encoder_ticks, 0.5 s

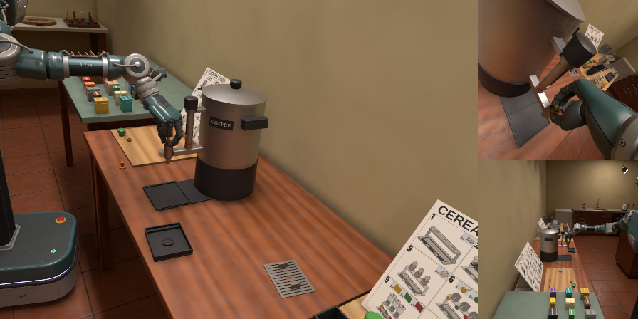R joints 24 59 -25 85 32 -65 55, 562 -486 199, 1 0 -100, 76 -65 1, 13, tips 15 31 125, 24 58 125, 6 61 125, -10 43 56, -22 41 51. Torso joints 809. Base. Camera 448 -1479 656, 29 85 -45, 96 -27 12
2317,2719,1761,3012,2408,1308,2679,13,15,31,125,24,58,125,6,61,125,-10,43,56,-22,41,51,809,0,0,2048

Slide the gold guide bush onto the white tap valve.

2315,2720,1761,3013,2407,1308,2680,46,16,14,124,24,79,125,6,81,124,-10,40,61,-21,38,55,809,0,0,2048
